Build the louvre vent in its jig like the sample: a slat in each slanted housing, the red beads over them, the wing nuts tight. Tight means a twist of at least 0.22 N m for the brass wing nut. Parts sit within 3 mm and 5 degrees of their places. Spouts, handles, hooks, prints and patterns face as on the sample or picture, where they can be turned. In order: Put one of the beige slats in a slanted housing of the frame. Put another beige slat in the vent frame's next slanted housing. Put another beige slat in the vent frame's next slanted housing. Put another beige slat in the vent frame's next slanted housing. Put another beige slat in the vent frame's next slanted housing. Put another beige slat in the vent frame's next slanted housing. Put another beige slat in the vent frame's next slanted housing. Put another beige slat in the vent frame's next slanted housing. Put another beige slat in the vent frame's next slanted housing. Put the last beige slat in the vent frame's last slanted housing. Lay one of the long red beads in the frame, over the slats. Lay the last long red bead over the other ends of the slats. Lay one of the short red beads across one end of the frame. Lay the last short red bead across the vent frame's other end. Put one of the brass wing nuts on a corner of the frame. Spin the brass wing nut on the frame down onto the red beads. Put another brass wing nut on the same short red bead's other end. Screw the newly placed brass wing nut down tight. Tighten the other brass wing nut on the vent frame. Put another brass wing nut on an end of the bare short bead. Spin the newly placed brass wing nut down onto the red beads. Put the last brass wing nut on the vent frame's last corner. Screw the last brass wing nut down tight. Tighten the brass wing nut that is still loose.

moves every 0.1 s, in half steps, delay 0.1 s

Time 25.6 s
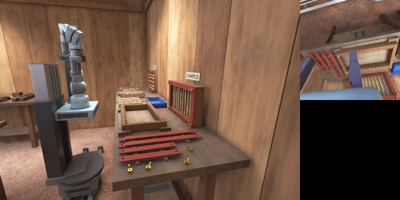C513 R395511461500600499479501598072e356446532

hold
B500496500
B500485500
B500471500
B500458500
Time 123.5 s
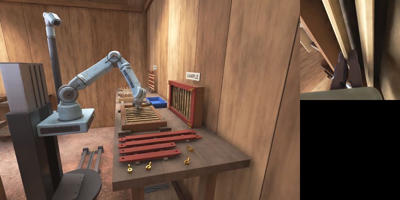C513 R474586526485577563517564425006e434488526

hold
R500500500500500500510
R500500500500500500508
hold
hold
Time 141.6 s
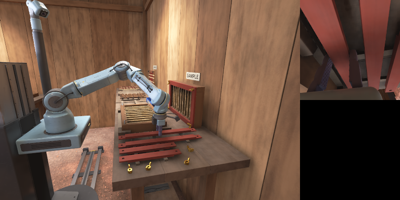C513 R514590426500600500523500403034e457506476

R467410496
R461426509501490502500
R453454531501474502500
R444480553500462500500
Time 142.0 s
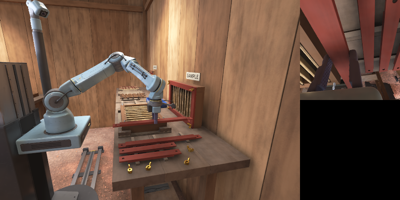C513 R506572426500600500526500403034e449492476

R437492568500454500500
R433498576500448500500
R433500576501446502500
R435500575499448503500
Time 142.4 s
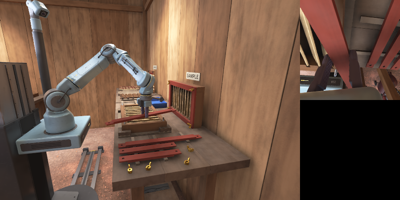C513 R493570440500600500557500418034e435480483

R437498576500448500500e433464527
R440500578500448500500e436466522
R442500579500448500500
R444498578501448502500
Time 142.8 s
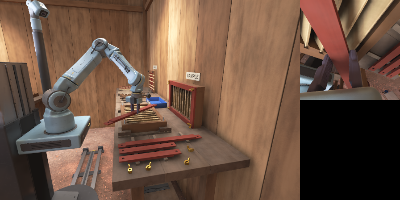C513 R479570456500600500585500447034e421471488

R446498578501448502500
R449500579500448500500
R451500578500448500500
R454500575500452500500
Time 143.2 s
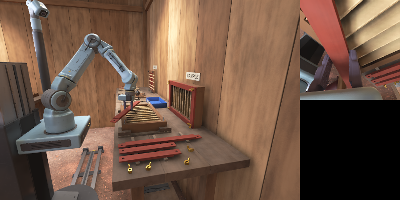C513 R468570474500600500599500484034e408465490

R459504565500456500500
R466508550501466502500
R476510534501478502500
R486510520500488500500
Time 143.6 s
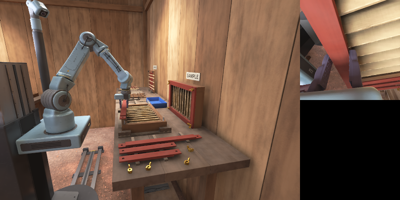C513 R459571488500600500599500517034e400462491

R494504508
hold
hold
R500500500
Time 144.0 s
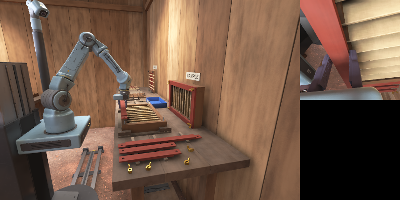C513 R457572490500600500597500522034e399462492

R500504500
R499510498
R501514497
R502512499500498500500
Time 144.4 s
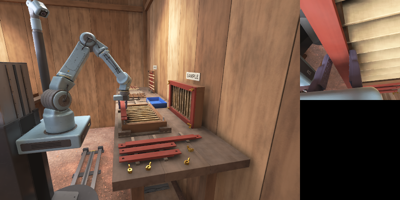C513 R457573490500600500598500522034e400463492

R500512500
R498512501
R500514500
R500518500
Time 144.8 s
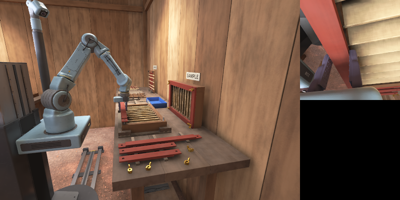C513 R457576490500600500597500523034e402464493

R500520500
R500518500
R500512500
R499506498
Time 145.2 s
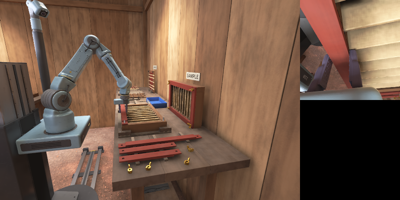C513 R457580490500600500597500523034e404466494

hold
hold
R500502500500500500510
R500502500500500500508
hold
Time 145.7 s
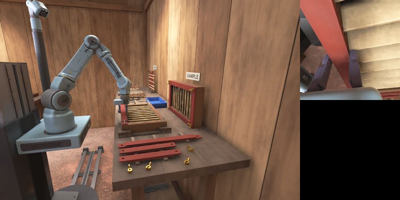C513 R457581490500600500597500523041e405467495

hold
R500494500
R503482501
R508466497500498500500
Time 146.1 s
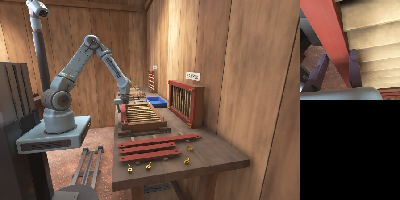C513 R457580490500600500597500523042e405466494

R516452486500492500500
R528456469500480500500
R544480449500466500500
R555498433501456502500
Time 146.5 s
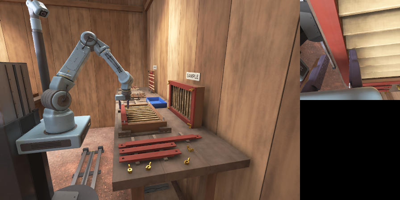C513 R461571486500600500594500534042e403462489

R563504424500452500500
R564504421500450500500
R566504420500448500500e560512454
R566504420500448500500
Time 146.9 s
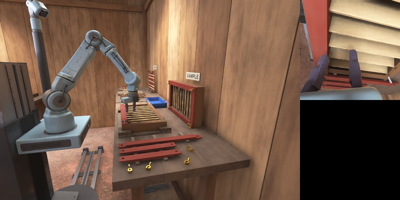C513 R475572469500600500576500565042e416463479

R565502423499450498500
R563502424499450498500
R558504429500454500500
R548504443500464500500
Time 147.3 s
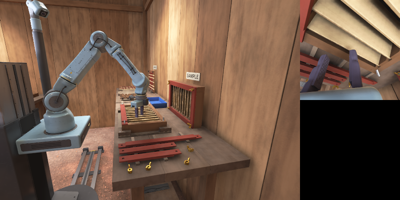C513 R489572452500600500546500589042e428466468

R530502464500476500500
R515500482499486498500
R506500492
R501500497500500500500
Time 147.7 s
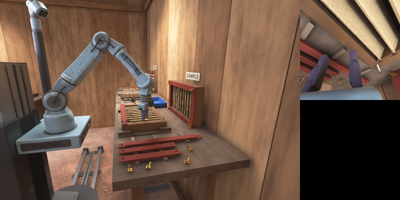C513 R495573445500600500531500595042e434469461

hold
hold
R508504493500494500500
R517510482500488500500
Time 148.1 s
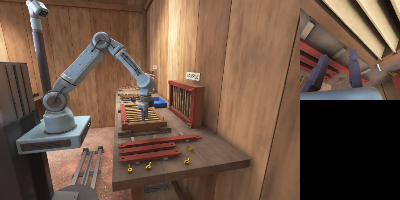C513 R495573444500600500531500595042e435469460

R528520465500478500500
R537526454500470500500
R543528447500466500500
R544528445500464500500
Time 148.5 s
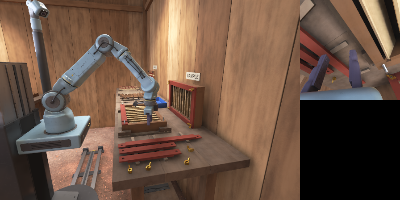C513 R502577436500600500513500599042e441473455

R546528444500464500500
R545528447500466500500
R539532453501470497500
R531538462501476497500
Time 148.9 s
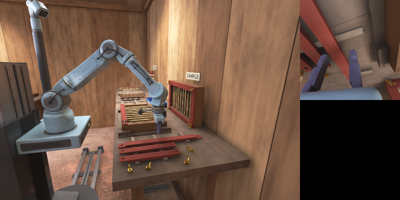C513 R512584424499600500486500599042e449481445

R519540476500486500500
R508540491500494500500
R502532495
R502522493
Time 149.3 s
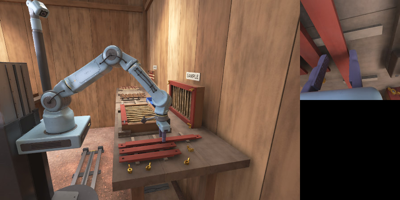C513 R515592420500600500477500597042e455488439

R501512496
hold
hold
hold
R500500500500500500460
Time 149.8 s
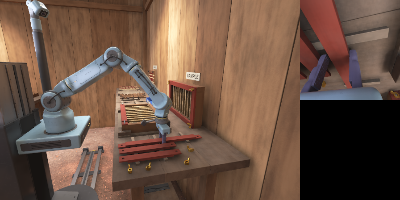C513 R515594419500600500477500597042e456490438

R500500500500500500460
R500500500500500500460
hold
hold
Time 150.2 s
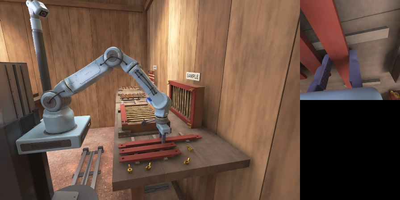C513 R515594419500600500477500597034e456490438

hold
R500492500
R500480500
R500458500
R500432500
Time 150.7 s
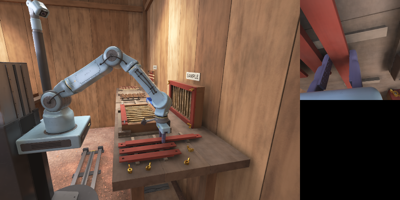C513 R515593419500600500477500597034e455489438

R501414502e469458515
R499408504498502501500
R500424523498512501500
R500456549500528500500
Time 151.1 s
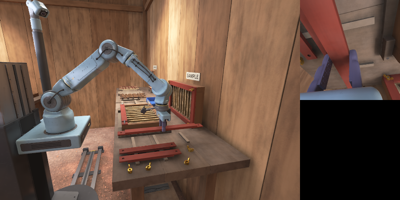C513 R515575420500600500478500597034e449481441

R501482576500540500500
R498496592500548500500
R497498596500550500500
R497500596500550500500
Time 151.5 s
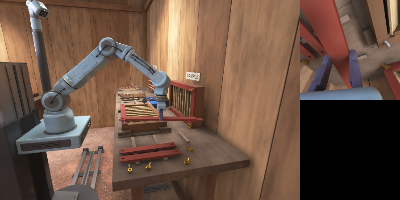C513 R515569437500600499510500599034e445478455

R498500598500552500500
R498500598500552500500
R499500597501552502500
R500500599501554502500
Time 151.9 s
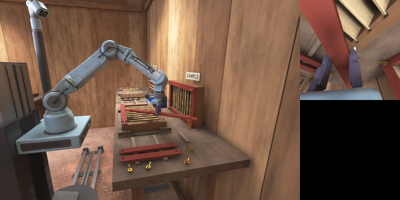C513 R514569456500600499544500590034e443479467

R499500597500552500500
R498500598499552498500
R497500596500552500500
R498500598500552500500e483532567
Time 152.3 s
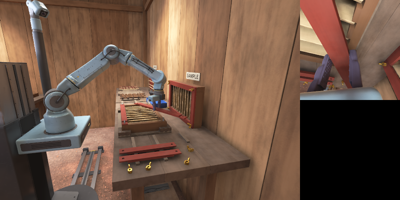C513 R514569477500600499575500566034e440484481

R498502592500550500500e483534563
R498504581502544499500e488532551
R500508563502534499500e491528537
R500512542500522500500
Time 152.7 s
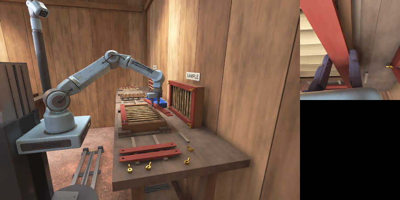C513 R514570497500600500594500533034e437491495

R500510523500512500500
R499504509
hold
R499498498500500500500
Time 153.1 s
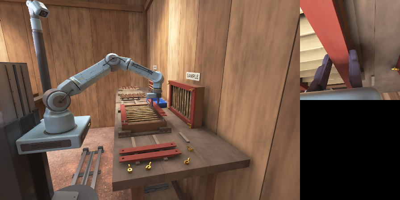C513 R513572503500600500597500523034e436494498

hold
R502502499
R502510499
R500514500
R500514500
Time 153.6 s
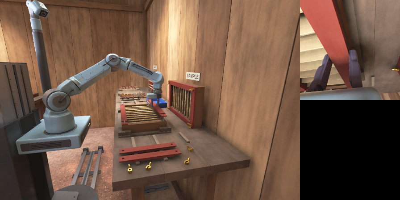C513 R514573503500600500597500523034e437495498

R500514500
R500514500
R498514501
R498516501
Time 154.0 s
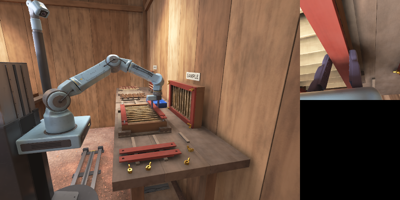C513 R514576503500600500597500523034e437496499

R500520500
R500520500
R500514500
hold
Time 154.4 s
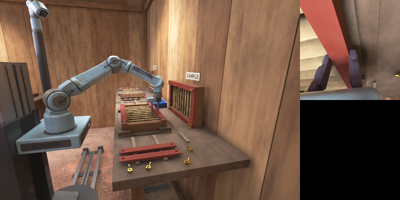C513 R513580503500600500597500523034e438498499

hold
R500502500500500500510
R500502500500500500508
hold
hold
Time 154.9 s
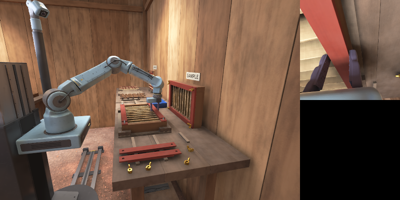C513 R513581503500600500597500523043e438498500

R502492499
R504480501
R502464493500498500500
R499450477500490500500
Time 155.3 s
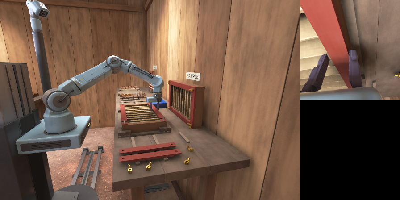C513 R514579503500600500597500523042e438498499

R494456451500478500500
R489480424500466500500
R485496406500458500500
R482500398500456500500
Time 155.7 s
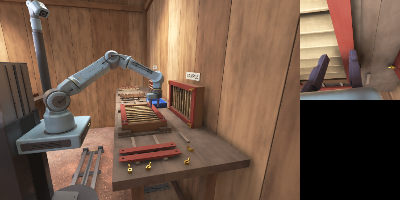C513 R513571493500600500593500538042e437489493

R481502396500454500500
R483502394500452500500
R483502396498454501500
R483500396498454501500
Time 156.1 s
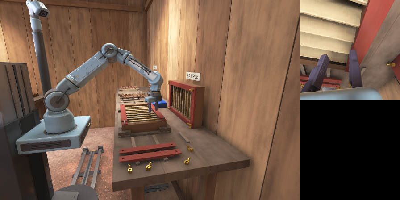C513 R509571471500600500574499567042e438480479

R483500396500452500500
R483502394500452500500e506480432
R483504394500454500500
R484504398500454500500
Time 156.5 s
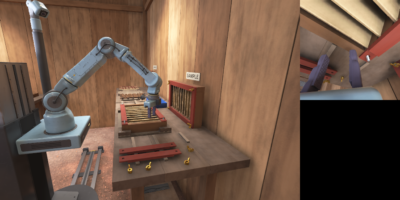C513 R505572447500600500546500589042e439474463

R485514401500456500500
R485530414498462501500
R488536434498470501500
R492530458500482500500
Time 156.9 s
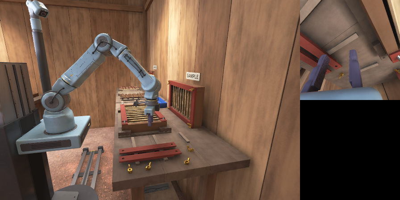C513 R502575427500600500515500599042e442473448

R497518480500492500500
hold
hold
hold
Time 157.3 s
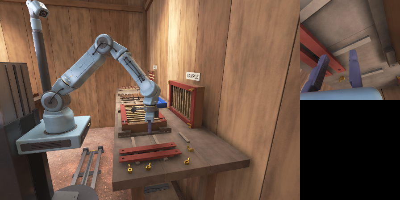C513 R501580421500600500506500600042e444475444

hold
R497504486500494500500
R494510470500486500500
R493518448500476500500
R489522432500470500500
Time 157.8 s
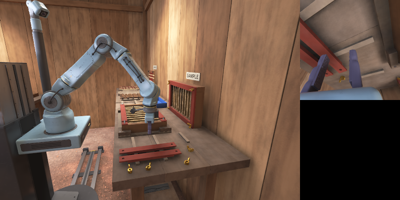C513 R500580418500600500501500600042e444475441

R488528428500470500500
R489534438500472500500
R493540462500482500500
R499540484
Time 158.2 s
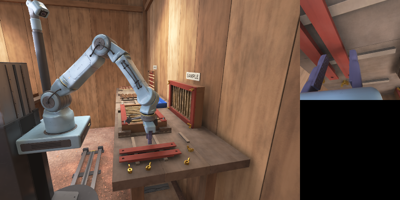C513 R498588402500600500478500597042e447479428

R500534494500498500500
R502524493
R501514496
hold
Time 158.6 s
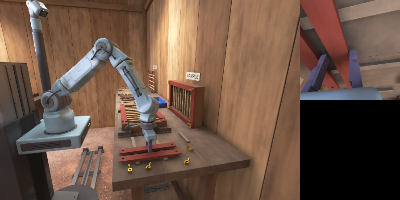C513 R498594400500600500476500597042e449482426

R500500500
hold
hold
hold
R500500500500500500460
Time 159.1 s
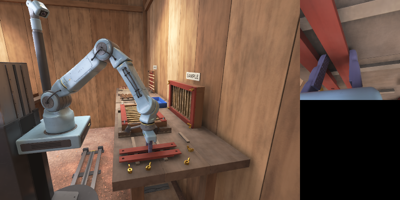C513 R498595400500600500476500597042e450483426

R500500500500500500460
R500500500500500500461
hold
R500492500
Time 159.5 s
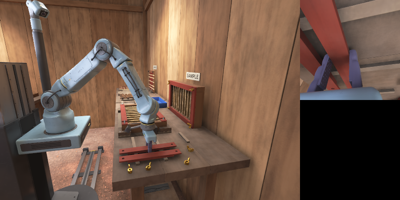C513 R498595400500600500476500597033e450483426

R500480500
R500458500
R500432500
R499414503
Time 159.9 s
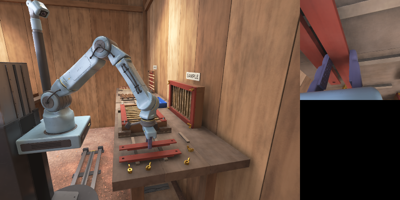C513 R498588400500600500476500597033e448480426

R499408504e461456522
R497424528
R487456566500500500500
R482482595
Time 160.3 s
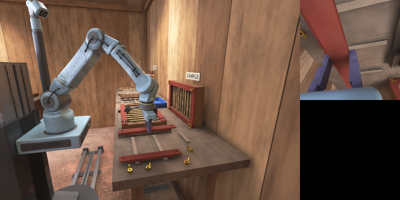C513 R497571405500600500476500597033e439471431

R481496604
R479500605
R479500605
R479500606
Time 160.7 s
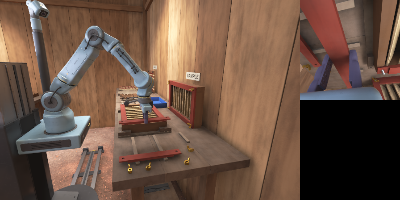C513 R493569427500600500476501597033e434466443

R481500606
R479500605
R479500605
R481500604
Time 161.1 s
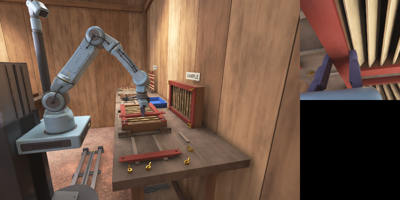C513 R488569451500600500476501597033e429463454

R481500604
R479500605
R479500606500502500500e480504558
R481500606e480508558
